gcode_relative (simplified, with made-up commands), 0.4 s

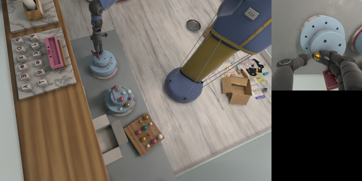R 715 -863 215, 25 -1 -97, 48 87 12, 30, tips 0 -27 176, 15 25 178, -15 26 178. Base. Camera 1157 -250 1262, -31 -13 -94, -57 82 7

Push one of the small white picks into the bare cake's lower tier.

G91 G1 X-10.9 Y23.0 Z35.2 A-0.8 B-3.6 C1.0 S30.0
